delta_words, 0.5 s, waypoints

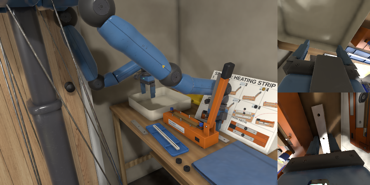R 332 549 864, -20 97 -11, 85 23 47, 34. L 24 434 1171, 0 100 0, 53 0 -85, 94. Base. Camera 1347, -3 34 94, 100 8 0

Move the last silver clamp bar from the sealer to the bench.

R up 14 tipaway 0 open 1 L right 0 B500500500
